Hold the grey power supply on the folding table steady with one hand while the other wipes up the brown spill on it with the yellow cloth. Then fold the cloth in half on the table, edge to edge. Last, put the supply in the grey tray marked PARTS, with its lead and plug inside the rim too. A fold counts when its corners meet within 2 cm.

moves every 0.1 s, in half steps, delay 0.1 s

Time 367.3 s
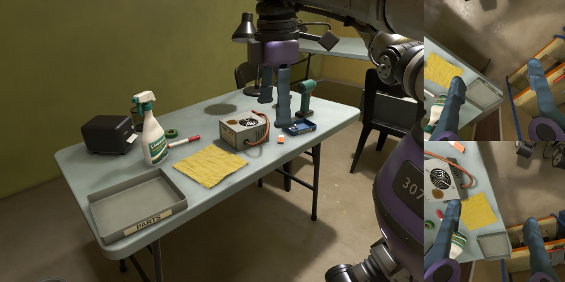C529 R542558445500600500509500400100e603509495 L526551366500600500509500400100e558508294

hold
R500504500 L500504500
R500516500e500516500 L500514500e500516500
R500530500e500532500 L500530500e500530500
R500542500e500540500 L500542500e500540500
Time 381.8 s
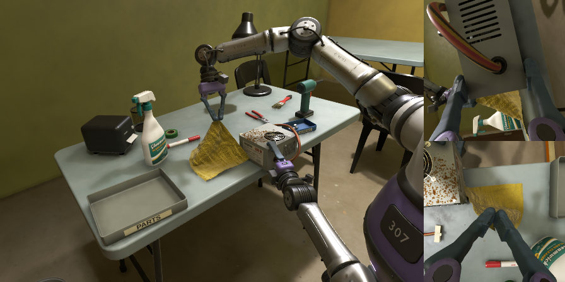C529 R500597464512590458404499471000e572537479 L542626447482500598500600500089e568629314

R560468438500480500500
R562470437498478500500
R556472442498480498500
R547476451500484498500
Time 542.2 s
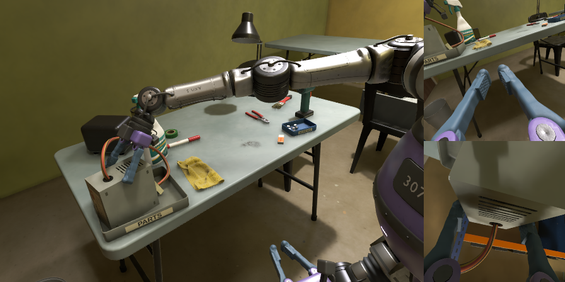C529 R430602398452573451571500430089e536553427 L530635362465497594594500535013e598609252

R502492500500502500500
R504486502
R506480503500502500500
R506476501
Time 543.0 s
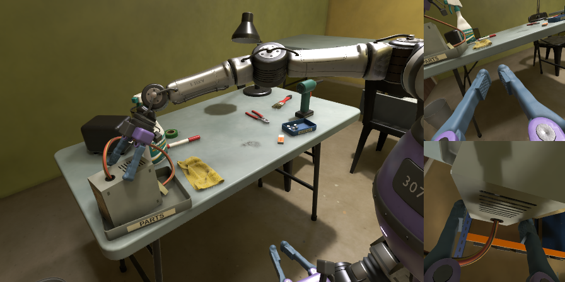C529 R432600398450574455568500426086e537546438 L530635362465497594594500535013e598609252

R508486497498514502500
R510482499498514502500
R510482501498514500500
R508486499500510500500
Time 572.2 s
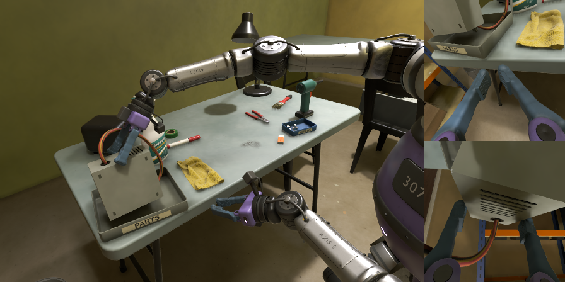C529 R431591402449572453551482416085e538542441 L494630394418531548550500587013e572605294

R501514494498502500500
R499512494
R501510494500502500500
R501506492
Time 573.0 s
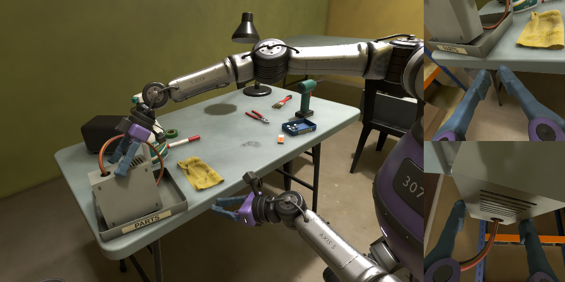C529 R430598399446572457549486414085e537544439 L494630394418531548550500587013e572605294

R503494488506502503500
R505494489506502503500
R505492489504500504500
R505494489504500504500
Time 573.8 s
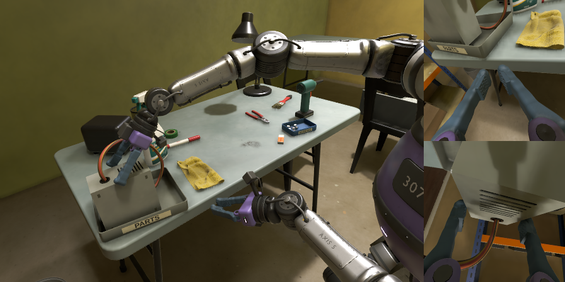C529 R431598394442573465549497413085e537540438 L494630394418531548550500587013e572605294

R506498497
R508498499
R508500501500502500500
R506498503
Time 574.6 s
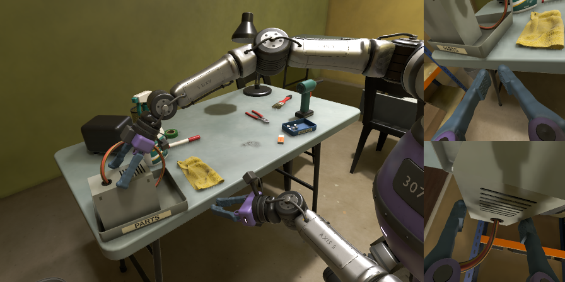C529 R432600393440573467549500413085e538538438 L494630394418531548550500587013e572605294

R502500500500500500515
R504500500
hold
hold
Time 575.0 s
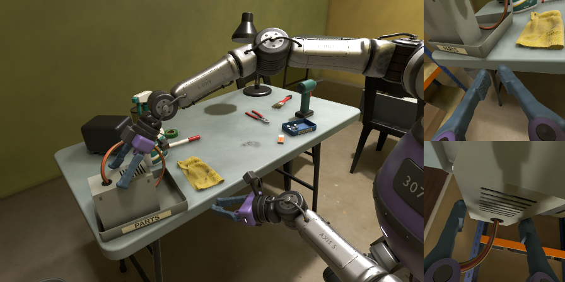C529 R432600393440573467549500413085e538538438 L494630394418531548550500587013e572605294

R502500500
hold
hold
hold
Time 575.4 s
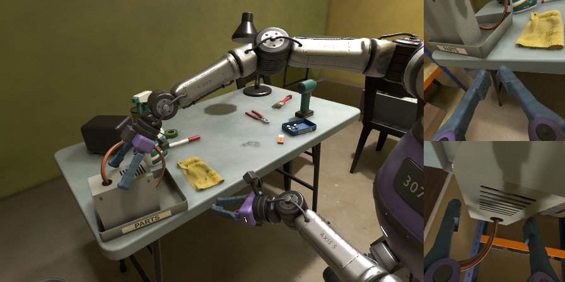C529 R432600393440573467549500413100e538538439 L494630394418531548550500587013e572605294

hold
hold
hold
hold
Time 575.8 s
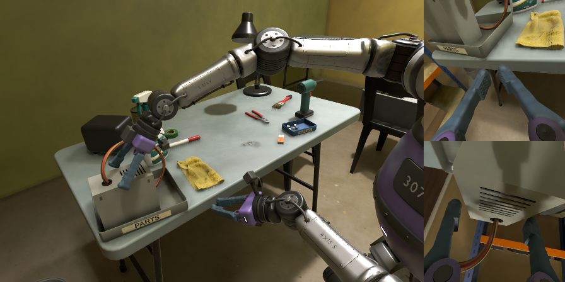C529 R433600393440573467549500413100e538538439 L494630394418531548550500587013e572605294

hold
R500502500
hold
hold
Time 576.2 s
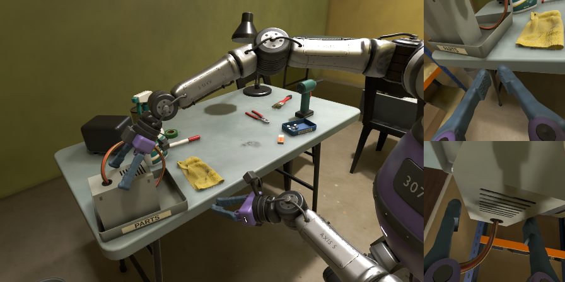C529 R433600393440573467549500413100e538538439 L494630394418531548550500587013e572605294

hold
R496490498
R494480497
R493476495
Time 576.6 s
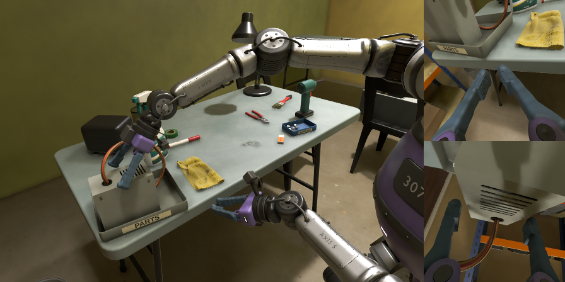C529 R432600393440573467549500413100e538538438 L494630394418531548550500587013e572605294

R493476495
R489476495
R487478495
R487480493
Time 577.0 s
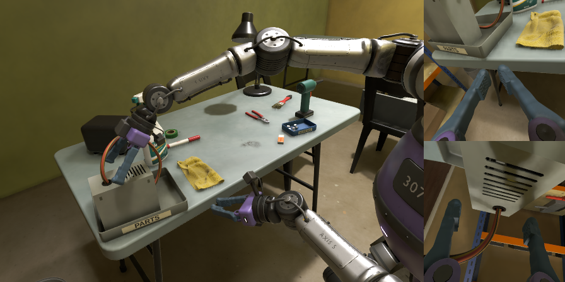C529 R430595392440573466549500413100e537537436 L494630394418531548550500587013e572605294

R485482491
R485484491
R487486493
hold
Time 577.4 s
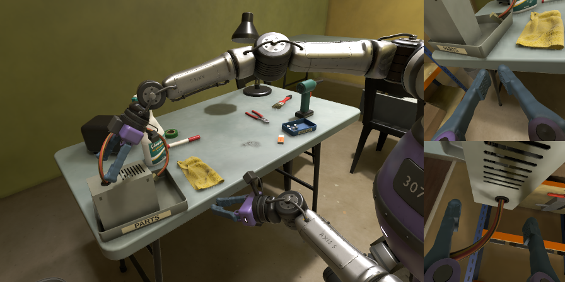C529 R427591390440573466549499413100e536540431 L494630394418531548550500587013e572605294

R498494498
hold
hold
R506502503 L513500485502504502500
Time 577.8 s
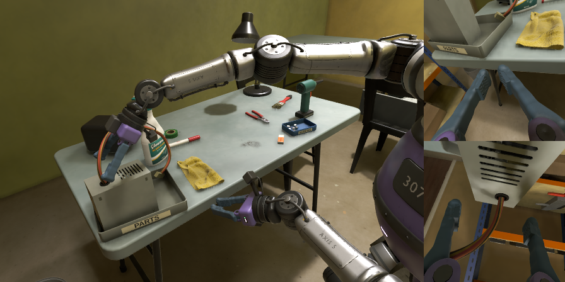C529 R426591390440573466549499413100e536541428 L494630394418531548550500587013e572605294

R511510509 L525498467504510504500
R513512511 L532498459505514506500
R513512509 L534498458503514506500
R513514509 L534500458503514506500
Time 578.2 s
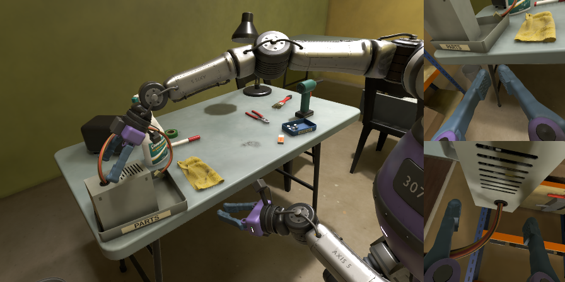C529 R428593391440573466549500413100e537539433 L500629387421528554557500582013e574606285

R513516511 L534500456505516506500
R513516511 L534500456504516504500
R515514511 L534500456504514504500
R517510512 L532500461503514506500
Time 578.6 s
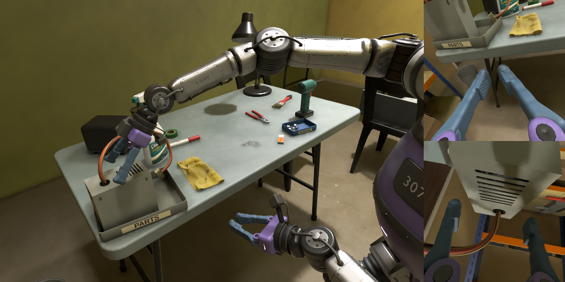C529 R431596393440573467549500413100e537537437 L507629377427524564566499575013e579607270

R521506512 L527498465502512504500
R525504512 L516498480502506502500
R527502511e510464519
R527500513e511458513 L500500500
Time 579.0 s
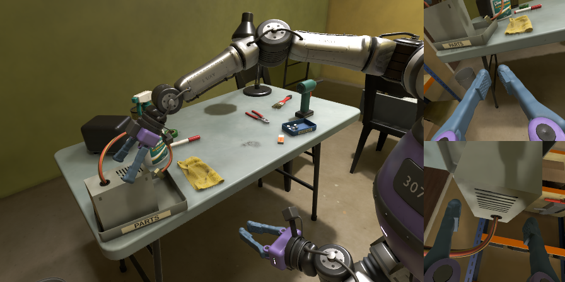C529 R436597396440573467549500413100e539533443 L512629371431521569570500571013e584606261

R527500511e513460511
R529502511e511468513
R529500511500496500500e512474519
R533498511500490500500e513484529
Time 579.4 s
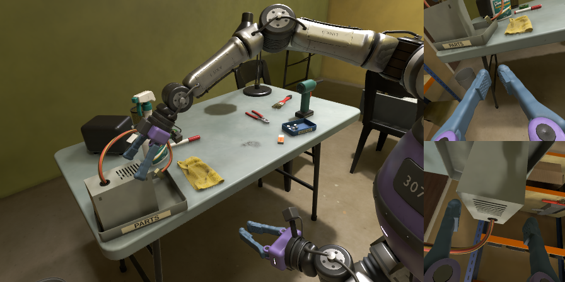C529 R442598399440573467549500413100e542525446 L512629371431521569570500571013e584606261

R537496508500486500500e516492541
R539496508502484500500
R539496508500484498500
R535498507500486498500
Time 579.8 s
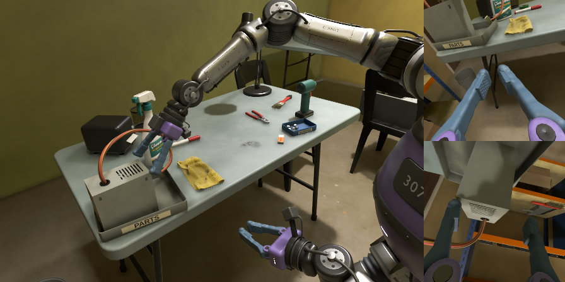C529 R451597401444573461558501418100e545522454 L512629371430521569570500571013e584606261

R527500507500488500500
R516498502
hold
hold
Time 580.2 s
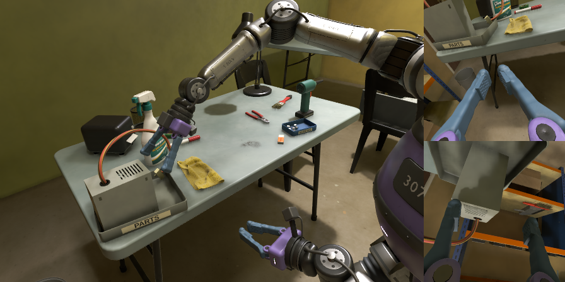C529 R456596402447573457563501423100e548522460 L512629371430521569570500571013e584606261

hold
hold
hold
L498500500
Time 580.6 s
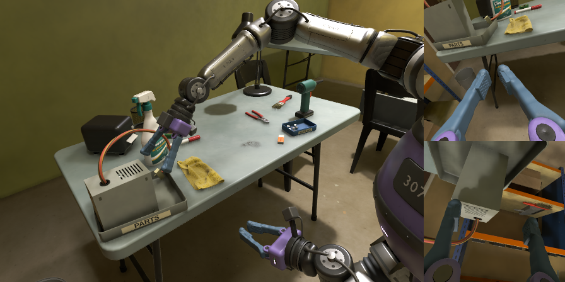C529 R455596402447573457563500422100e548522460 L512629371430521569570500571013e584606261

hold
hold
hold
R505502510508494503460
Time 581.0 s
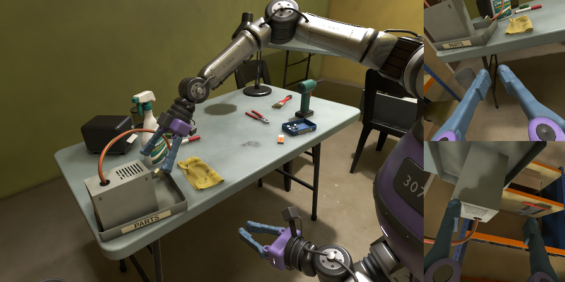C529 R455596402447573457563500422100e548522460 L512629371430521569570500571013e584606261

R510502517519486506460
R514502523523482508460
R517504524527480509500
R519504528529478511460 L500502500
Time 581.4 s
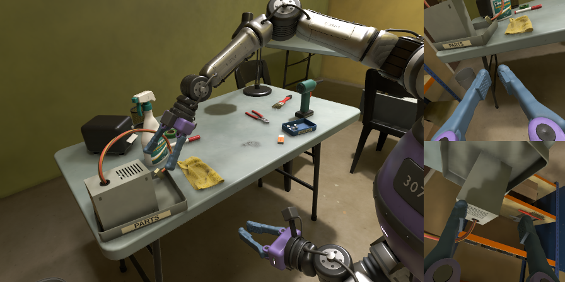C529 R458597406447576462571514431071e550520461 L512629371430521569570500571013e584606261

R519502526527478511460
R517504526527478509462e512494515
R517504526527478509500e512504523
R517504528527478509500e513506525
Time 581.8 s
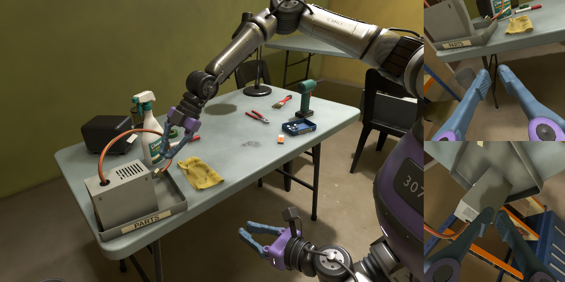C529 R462598411447579469579533449004e552516462 L512629371430521569570500571013e584606261

R517502526529478509500e513506525
R517502526529478509500e513510527
R517504526527478511500e515512529
R515504527527480511500e515518531
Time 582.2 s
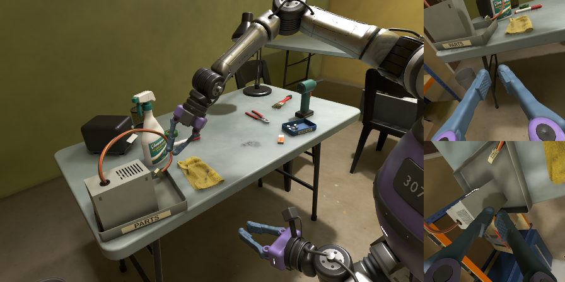C529 R465598417446581477583547469004e555517468 L512629371430521569570500571013e584606261

R515504527527480509500e515524533
R513504527527478509500e515528533
R511506527527478511500e515528531
R509508531527482511500e515526527
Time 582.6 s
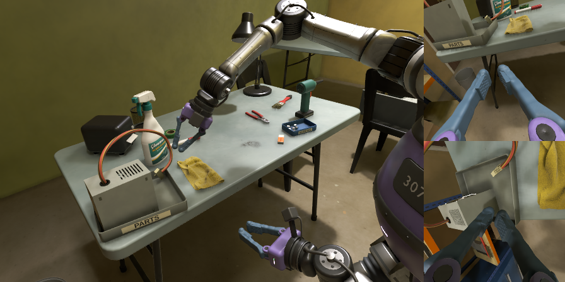C529 R469599423442580485581558497004e559522475 L512629371431521569570500571013e584606261

R506510536523488510500e517530528
R499520554513502511500e522546536
R493528573503518512500e526562542
R488534582499524512500e524572536
